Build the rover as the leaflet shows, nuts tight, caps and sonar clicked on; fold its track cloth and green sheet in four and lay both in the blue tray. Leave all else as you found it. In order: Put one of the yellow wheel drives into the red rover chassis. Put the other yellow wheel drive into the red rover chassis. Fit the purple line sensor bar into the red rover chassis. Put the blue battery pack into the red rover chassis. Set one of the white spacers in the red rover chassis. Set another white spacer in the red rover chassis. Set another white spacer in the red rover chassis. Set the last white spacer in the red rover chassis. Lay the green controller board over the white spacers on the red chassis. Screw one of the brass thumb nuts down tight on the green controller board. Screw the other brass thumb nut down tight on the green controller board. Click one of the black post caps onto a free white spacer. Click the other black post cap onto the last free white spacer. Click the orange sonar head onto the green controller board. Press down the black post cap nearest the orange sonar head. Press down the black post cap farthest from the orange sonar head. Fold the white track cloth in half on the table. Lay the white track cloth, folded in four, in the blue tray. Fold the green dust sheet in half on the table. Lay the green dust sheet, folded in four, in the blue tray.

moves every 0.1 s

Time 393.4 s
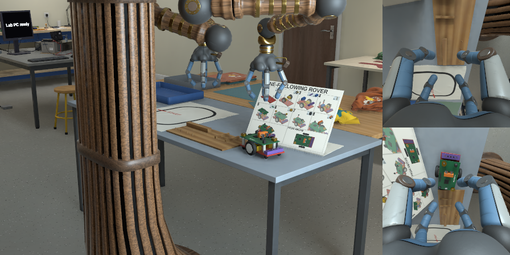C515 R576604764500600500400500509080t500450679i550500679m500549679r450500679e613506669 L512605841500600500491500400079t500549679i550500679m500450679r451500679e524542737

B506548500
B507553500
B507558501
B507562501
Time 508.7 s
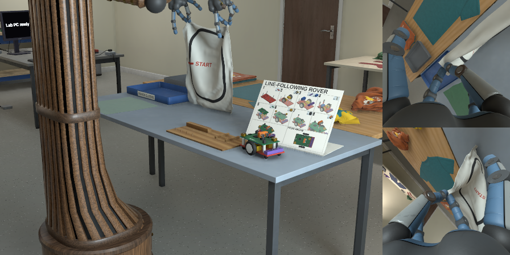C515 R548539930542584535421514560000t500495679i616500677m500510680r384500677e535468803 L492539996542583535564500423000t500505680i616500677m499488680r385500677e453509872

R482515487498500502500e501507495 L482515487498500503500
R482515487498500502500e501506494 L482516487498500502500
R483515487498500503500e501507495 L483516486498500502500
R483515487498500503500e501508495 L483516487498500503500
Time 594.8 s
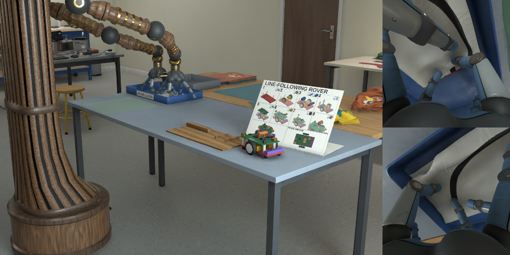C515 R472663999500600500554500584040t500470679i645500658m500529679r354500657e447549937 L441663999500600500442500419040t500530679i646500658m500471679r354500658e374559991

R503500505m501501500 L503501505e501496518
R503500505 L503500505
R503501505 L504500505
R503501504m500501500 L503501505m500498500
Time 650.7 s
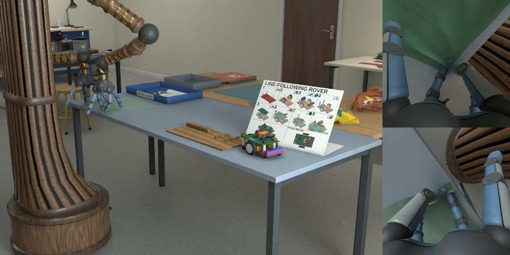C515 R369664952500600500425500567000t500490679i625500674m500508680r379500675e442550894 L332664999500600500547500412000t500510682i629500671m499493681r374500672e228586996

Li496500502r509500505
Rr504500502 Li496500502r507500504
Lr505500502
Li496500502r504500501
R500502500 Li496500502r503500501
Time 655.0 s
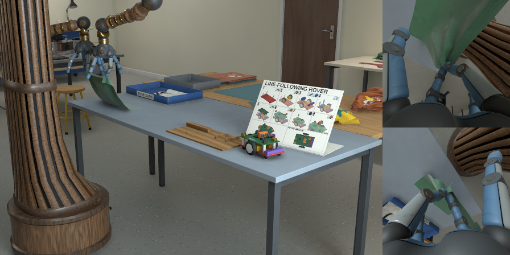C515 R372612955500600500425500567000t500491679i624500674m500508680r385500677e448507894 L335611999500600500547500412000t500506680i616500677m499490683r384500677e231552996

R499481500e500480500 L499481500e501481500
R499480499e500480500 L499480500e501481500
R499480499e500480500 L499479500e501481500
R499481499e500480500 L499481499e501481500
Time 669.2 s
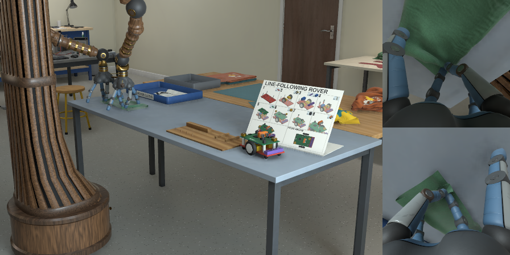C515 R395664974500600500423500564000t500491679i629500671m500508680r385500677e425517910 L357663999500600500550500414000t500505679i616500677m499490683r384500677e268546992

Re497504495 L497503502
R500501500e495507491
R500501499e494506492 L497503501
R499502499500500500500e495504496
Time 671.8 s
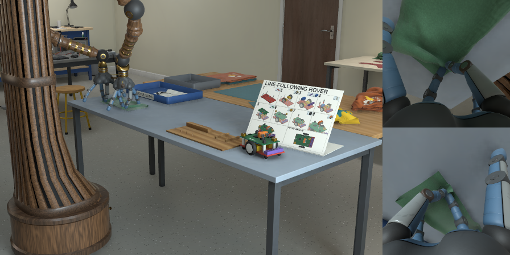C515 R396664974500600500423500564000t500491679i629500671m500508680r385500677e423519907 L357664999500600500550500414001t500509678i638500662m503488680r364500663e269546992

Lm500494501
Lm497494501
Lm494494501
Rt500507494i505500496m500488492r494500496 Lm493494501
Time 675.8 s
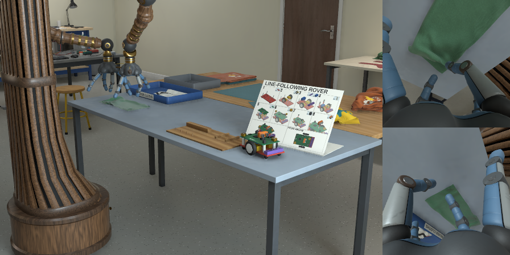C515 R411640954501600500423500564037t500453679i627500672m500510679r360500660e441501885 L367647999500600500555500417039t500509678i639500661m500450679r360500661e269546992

R517486476i505500496e503491466 L513497494500498500500
R516487476e505487474 L513499493500497500500
R516487476e500490471 L514500492500497500500
R514488478i505500496e496494469 L516500492500498500500
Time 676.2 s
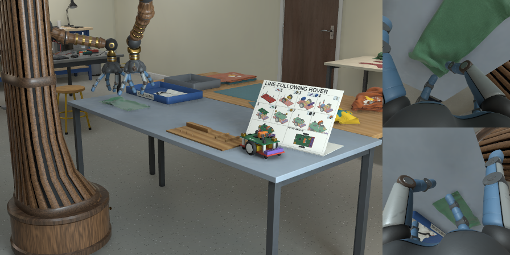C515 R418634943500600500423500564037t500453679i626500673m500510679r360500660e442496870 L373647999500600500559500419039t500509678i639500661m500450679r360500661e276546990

R515489478e497492471 L517500491500497500500
R515489477e494494469 L518501490500497500500
R515490477i505500497e495492472 L519502489500497499500
R514491478e495492476 L517503489
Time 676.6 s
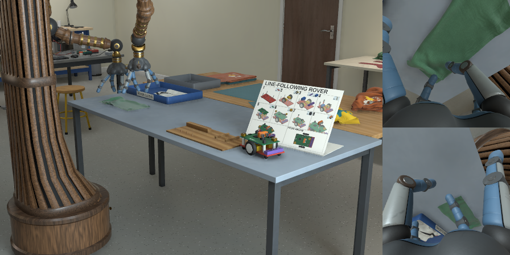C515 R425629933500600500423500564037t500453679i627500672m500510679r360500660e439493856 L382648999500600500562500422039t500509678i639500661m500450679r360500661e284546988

R512492480i505500497e491496475 L516504490500498500500
R509495484i505500496e491499480 L514504492500498500500
R507496488i505500496e497497489 L510502494
R504497494 L506501496500499499500
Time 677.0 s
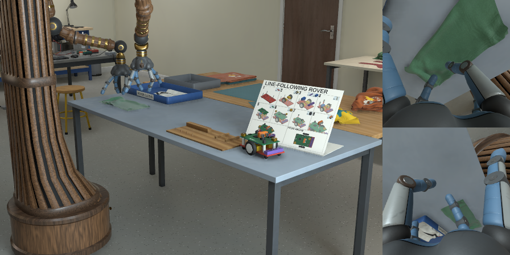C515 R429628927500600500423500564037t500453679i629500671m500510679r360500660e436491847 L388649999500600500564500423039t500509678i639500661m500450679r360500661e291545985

Ri505500496
R499499500
hold
Ri505500496
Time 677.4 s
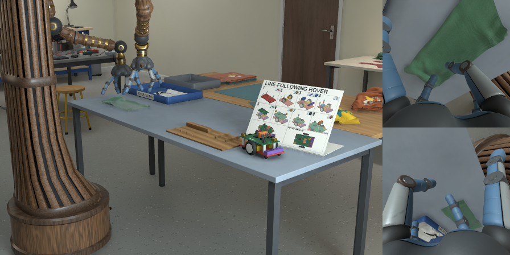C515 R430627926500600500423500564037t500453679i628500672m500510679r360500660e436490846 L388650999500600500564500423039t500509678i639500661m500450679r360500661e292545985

hold
Ri505500496
hold
Ri505500496
hold
Ri505500496
hold
Ri505500496
Re501501500 Le501503499
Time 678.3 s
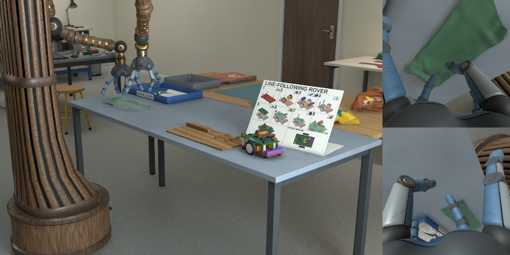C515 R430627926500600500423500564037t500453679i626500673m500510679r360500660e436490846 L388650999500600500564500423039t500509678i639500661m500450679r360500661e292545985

Re502503498 Le500508499
R498498500i505500497e503504497 Le499511500
Re504504497 L499498500e498513501
Ri505500496e504506497 Le498515501
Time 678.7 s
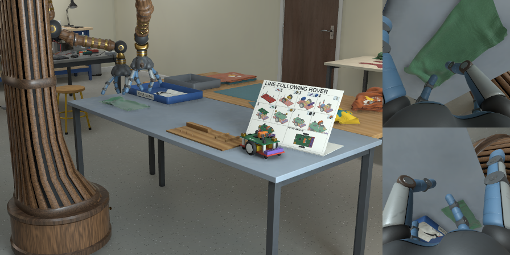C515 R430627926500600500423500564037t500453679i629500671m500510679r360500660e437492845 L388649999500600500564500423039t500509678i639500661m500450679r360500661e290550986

Ri505500496e504507496 Le498517500
Ri505500496e505507496 Le498519500
R499499500i505500496e505507496 Le499520500
Re505507496 Le499520500
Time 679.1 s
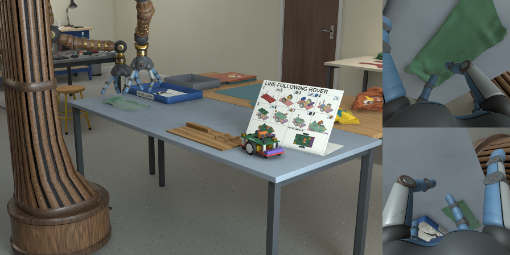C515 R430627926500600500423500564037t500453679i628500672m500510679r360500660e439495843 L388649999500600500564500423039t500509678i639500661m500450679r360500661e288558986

Re504508496 Le500520500
Ri505500496e504508496 Le500520500
Re504507497 Le501520500
Ri505500496e504507497 Le501520500
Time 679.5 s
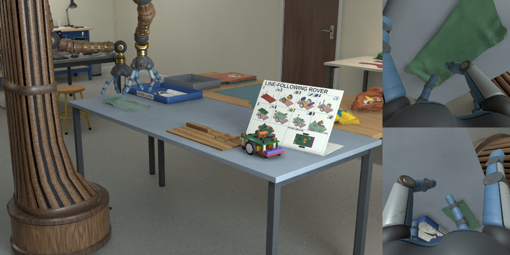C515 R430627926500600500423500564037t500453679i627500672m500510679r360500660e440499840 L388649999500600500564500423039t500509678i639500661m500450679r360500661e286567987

Re504507497 Le502520499
Re503507498 Le503517499
R499500500i505500496e503506498 Le503514499
Re503504499 Le503512499
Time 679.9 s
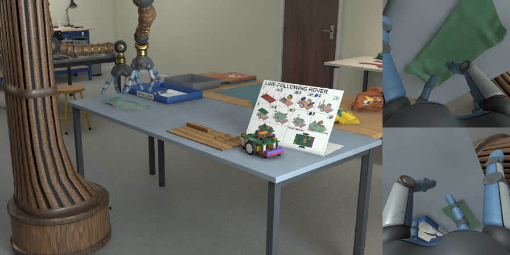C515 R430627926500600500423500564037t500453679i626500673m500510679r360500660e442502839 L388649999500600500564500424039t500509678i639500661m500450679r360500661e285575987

Re502504500 L499501500e503509499
Ri505500497 Le503506499
hold
Ri505500496
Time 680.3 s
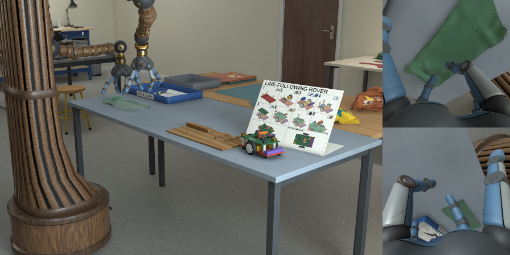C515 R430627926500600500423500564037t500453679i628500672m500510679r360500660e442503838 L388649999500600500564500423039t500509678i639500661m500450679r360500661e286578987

Ri505500496
Ri505500496
Ri505500496
hold
L498500500t500521501i503500499m500515500r498500499
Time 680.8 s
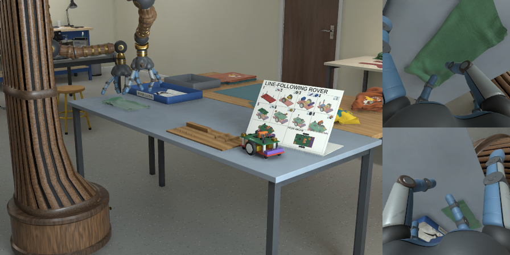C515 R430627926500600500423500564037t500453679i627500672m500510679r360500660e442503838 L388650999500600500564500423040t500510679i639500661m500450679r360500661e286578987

Ri505500496 L498502500t500531501m500509500
L498504500t500524500i502500500m500505500r498500500
Ri505500496 L499505500t500515499i501500500
L499507500i502500499m500498500r497500498
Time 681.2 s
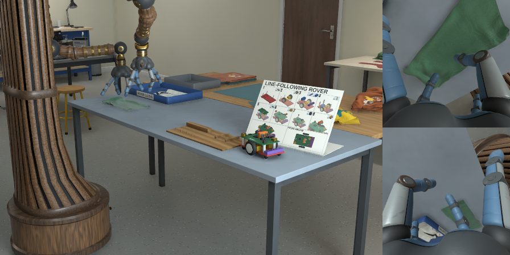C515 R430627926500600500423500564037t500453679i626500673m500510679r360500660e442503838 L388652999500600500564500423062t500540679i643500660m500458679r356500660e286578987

L498508499501500500500t500504500i503500498
Ri505500497 L498508499
L498508500
Ri505500496 L498509500
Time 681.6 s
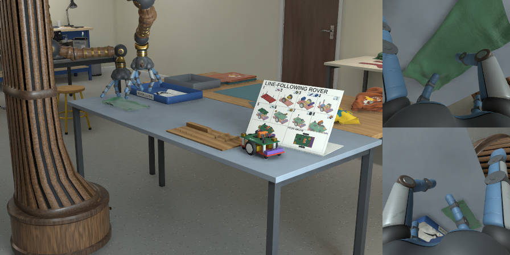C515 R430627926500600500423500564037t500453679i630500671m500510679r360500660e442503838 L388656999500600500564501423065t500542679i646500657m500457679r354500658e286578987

Ri505500496 L498509500
Ri505500496 L499509500
Ri505500496 L499508500
L499509499
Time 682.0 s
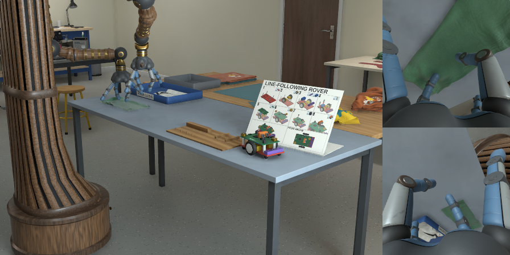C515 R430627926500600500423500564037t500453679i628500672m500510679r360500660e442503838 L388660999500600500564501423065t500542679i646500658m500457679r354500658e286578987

L499509499
Ri505500496 L498508500
L498507500
Ri505500496 L499506500
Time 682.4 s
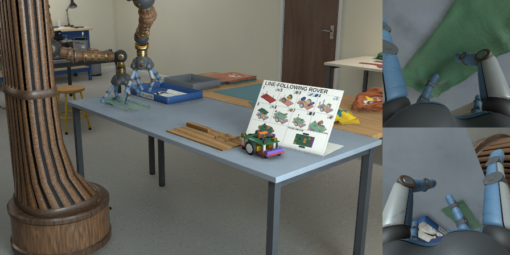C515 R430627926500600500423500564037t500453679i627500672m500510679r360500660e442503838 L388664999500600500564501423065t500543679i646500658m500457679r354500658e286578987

L499505500
L498503500
Ri505500496
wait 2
Ri505500497
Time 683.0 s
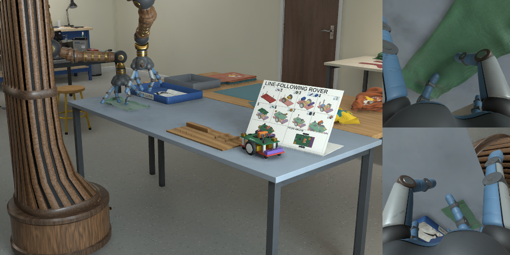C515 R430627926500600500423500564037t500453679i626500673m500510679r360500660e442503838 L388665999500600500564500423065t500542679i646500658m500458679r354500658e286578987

Lt500501500
Ri505500496
Ri505500496
Ri505500496
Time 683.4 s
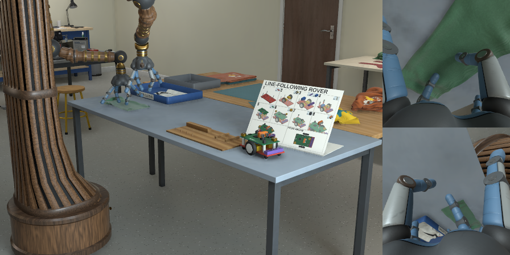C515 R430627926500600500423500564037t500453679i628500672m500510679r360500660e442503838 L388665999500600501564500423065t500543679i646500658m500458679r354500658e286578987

Ri505500496 Lt500496500m500504500
Lm500505500
Lt500496500m500505500
Ri505500496 Lt500496500m500505500
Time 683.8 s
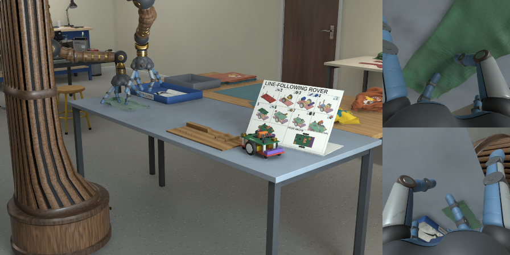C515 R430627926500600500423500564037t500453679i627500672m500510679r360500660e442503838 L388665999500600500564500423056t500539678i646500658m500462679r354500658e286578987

Lt500496500m500505500
Ri505500496 Lt500496500m500505500
Lt500496500m500505500
Lt500496500m500504500
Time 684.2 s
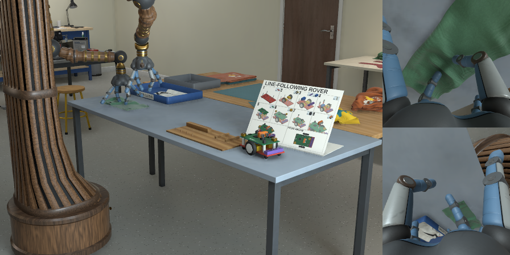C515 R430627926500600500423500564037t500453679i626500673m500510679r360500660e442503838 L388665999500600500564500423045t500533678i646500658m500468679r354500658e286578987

Ri505500496 Lt500496500m500504500
Lt500496500m500504500
Lt500496500m500504500
Ri505500497 Lt500496500m500504500
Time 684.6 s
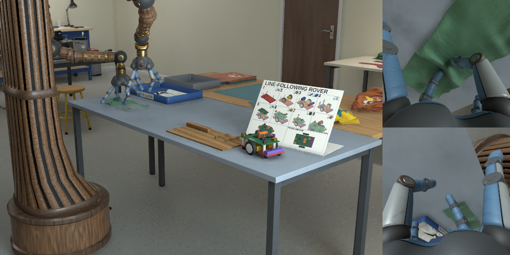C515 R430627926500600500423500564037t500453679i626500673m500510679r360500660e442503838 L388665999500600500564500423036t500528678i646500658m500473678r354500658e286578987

Lt500496500m500504500
Ri505500497 Lt500496500m500504500
Ri505500496 Lt500496501m500504501
Ri505500496 Lt500496501m500504501
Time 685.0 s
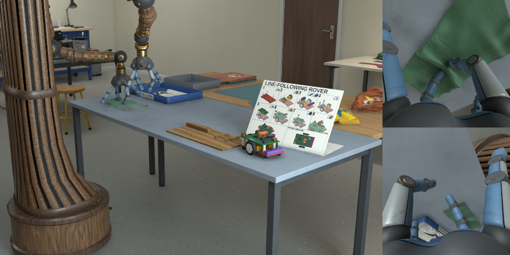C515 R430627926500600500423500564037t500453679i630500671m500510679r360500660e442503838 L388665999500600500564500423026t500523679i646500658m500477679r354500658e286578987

Lt500496500m500505500
Ri505500496 Lt500495500m500506500
Lt500495500m500506500
Lt500495500m500505500
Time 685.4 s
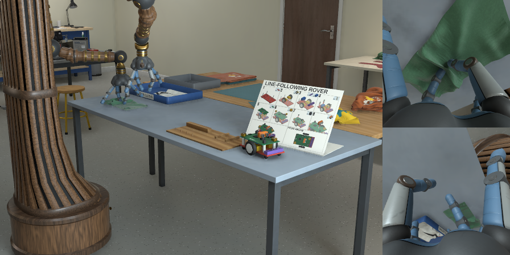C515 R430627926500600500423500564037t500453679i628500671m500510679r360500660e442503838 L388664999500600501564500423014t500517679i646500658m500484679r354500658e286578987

Ri505500496 Lt500495500m500506500
Lt500495500m500506500
Ri505500496 Lt500495500m500505500
Lt500495500m500506500
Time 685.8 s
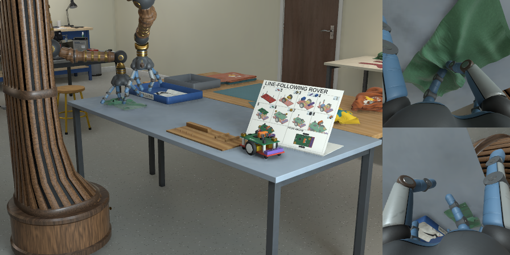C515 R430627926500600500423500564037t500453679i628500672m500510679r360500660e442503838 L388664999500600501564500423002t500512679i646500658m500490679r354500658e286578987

Ri505500496 Lt500495500m500507501
Lt500497499m500504500
Ri505500496 Lt500489494i498500501m500514491r502500502
Lt500478487i495500504m500527481r507500506
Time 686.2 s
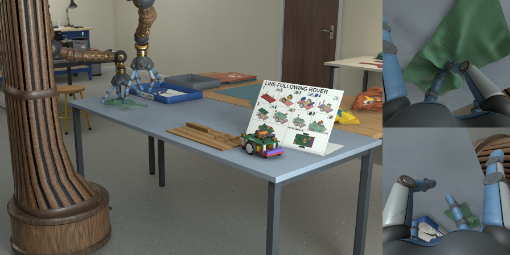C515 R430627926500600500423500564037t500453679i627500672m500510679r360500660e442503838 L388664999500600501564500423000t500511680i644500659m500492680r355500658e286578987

Ri505500496 Lt500471481i493500506m500538471
Li492500506m500538471r508500506
Li492500506r508500506
Ri505500497 Li492500506r508500506
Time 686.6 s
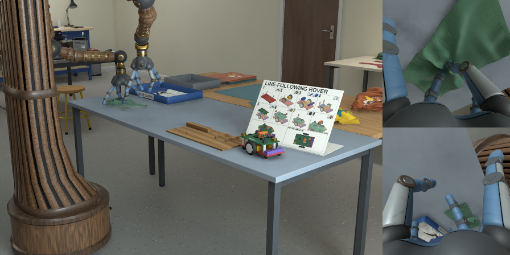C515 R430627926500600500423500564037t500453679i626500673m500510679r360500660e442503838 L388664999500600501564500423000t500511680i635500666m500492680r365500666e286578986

Li492500505r508500505
Ri505500496 Li492500505r508500505
Ri505500496 Li492500505r508500505
Ri505500496 Li492500505r508500505
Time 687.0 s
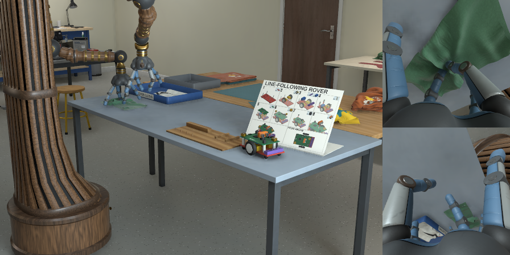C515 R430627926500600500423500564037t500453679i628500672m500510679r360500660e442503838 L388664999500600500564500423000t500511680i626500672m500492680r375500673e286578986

Ri505500496 Li492500504r507500504
hold
Li496500501
Ri505500496 Li496500501r502500501
Li497500501
Ri505500496
Lr501500500
Lr501500500
Ri505500496 Lr502500500
Lr503500501
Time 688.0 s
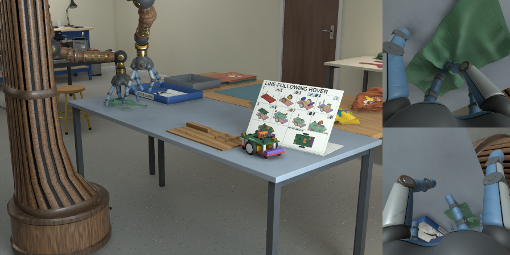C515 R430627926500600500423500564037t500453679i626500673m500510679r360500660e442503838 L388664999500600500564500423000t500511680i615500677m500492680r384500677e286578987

L498502501
Ri505500497
hold
Ri505500496
Ri505500496
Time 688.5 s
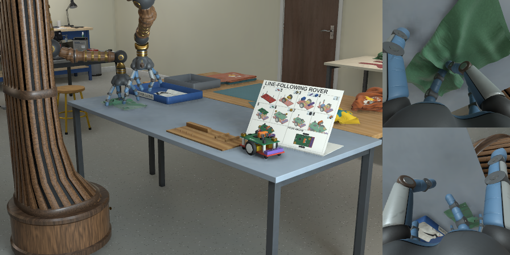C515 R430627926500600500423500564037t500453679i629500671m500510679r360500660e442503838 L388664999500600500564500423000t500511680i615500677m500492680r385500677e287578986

Ri505500496
Ri505500496
hold
hold
Ri505500496
hold
Ri505500496
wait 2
Ri505500496 L498500500
L498499500
L498496500
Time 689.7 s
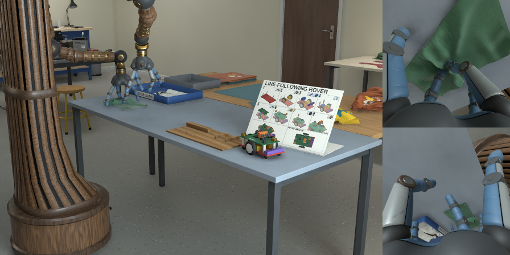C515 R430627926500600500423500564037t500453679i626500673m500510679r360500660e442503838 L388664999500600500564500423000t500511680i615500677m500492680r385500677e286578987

Ri505500497 L498493500
L499491500
Ri505500497 L499490500
Ri505500496 L499489500
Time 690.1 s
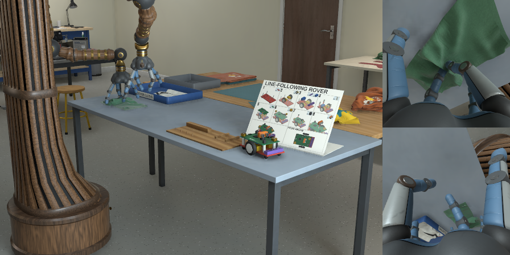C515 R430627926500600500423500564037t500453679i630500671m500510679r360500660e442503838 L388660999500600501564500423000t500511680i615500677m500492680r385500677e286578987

Ri505500496 L499489500
L499488500
Ri505500496 L499487500
L499486500
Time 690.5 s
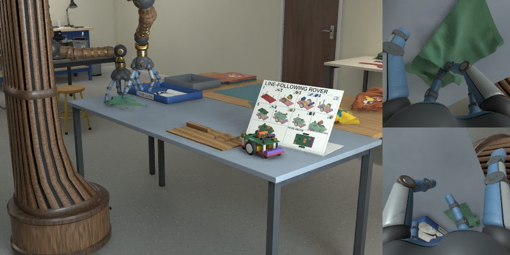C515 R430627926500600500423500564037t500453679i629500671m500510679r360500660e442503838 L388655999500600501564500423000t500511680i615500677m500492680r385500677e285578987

L498486501
Ri505500496 L498484501
L499483500
Ri505500496 L499482500
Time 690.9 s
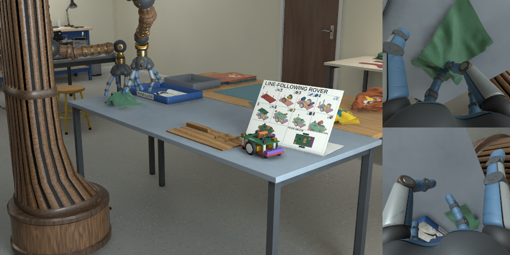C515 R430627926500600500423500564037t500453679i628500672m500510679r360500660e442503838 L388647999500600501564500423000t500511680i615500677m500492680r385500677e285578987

L499481501
Ri505500496 L499480501
L499480501
Ri505500496 L499480501
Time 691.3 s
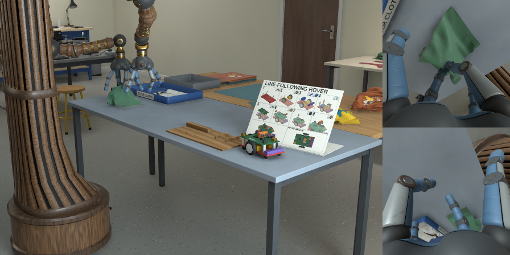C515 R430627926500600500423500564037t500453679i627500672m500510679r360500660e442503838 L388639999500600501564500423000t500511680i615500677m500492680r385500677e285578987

L499480501
Ri505500496 L499480501
L499480501
L499480502
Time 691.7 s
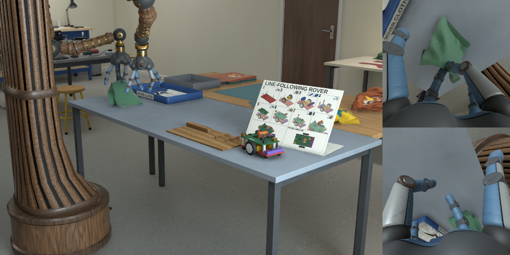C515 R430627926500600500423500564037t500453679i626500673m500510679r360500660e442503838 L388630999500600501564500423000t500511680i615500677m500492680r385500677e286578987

Ri505500497 L499482502500502500500
L499482503500503500500
Ri505500496 L498482504500503501500
Ri505500496 L499481505500503500500
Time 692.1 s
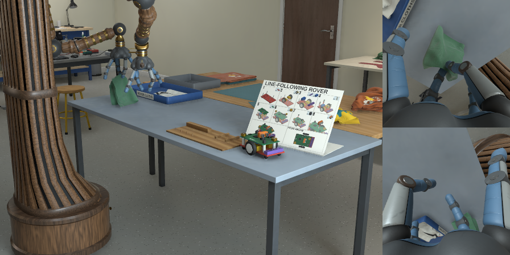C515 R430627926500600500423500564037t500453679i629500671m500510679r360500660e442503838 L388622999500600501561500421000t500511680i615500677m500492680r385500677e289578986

Ri505500496 L499482505500504500500
Ri505500496 L499483505500503500500
L500485505500502500500
L499489504500502501500
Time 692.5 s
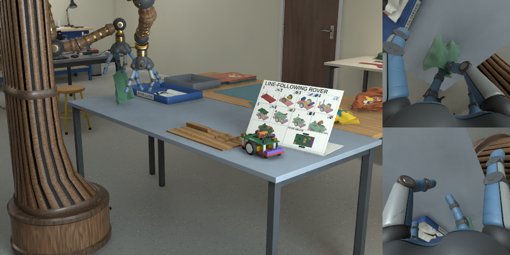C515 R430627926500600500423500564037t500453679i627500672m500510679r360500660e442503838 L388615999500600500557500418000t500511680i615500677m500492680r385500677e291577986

Ri505500496 L499492503500502501500
L499495501
Ri505500496
hold
